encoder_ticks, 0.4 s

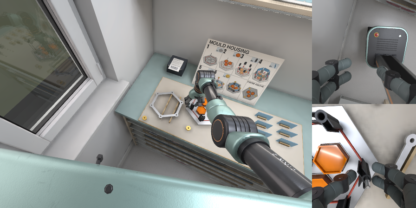R joints 42 -9 33 -5 -77 -91, 595 -135 72, -2 3 -100, -15 99 3, 23, tips 0 -20 146, 12 20 147, -12 20 147. L joints -55 1 136 1 -81 91, 131 241 107, 0 0 -100, 0 -100 0, 38, tips 0 28 146, 12 -27 147, -12 -27 147. Torso joints 930. Base. Camera 119 11 826, 51 8 -86, 15 -99 0
2524,1944,2428,1988,1177,1008,23,0,-20,146,12,20,147,-12,20,147,1419,2062,3594,2055,1131,3082,38,0,28,146,12,-27,147,-12,-27,147,930,0,0,2048

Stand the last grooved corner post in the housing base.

2493,1939,2529,1982,1107,1001,23,0,-20,146,12,19,147,-12,19,147,1418,2062,3594,2055,1132,3083,38,0,28,146,12,-27,147,-12,-27,147,930,0,0,2048
